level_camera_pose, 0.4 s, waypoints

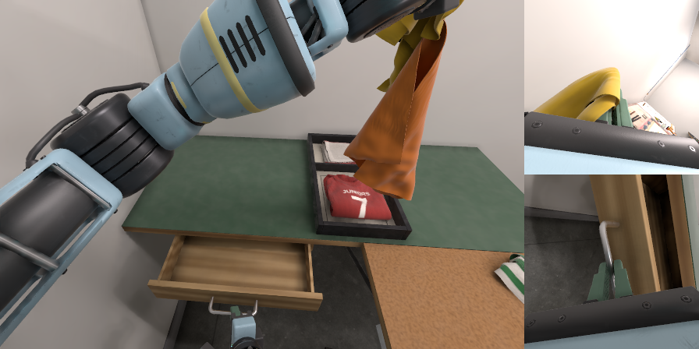R -71 685 218, -28 59 76, 5 -78 62, 10. L 258 -3 393, 78 -9 62, 56 -36 -75, 4. Base. Head 5 42. Camera 1411, 0 67 74, 100 0 0
R482671304472559576505422562010 L564499348578491562556464425004 B500500500 E500500

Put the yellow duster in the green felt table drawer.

R482671301471558576506422562000 L565499348578491562555465425000
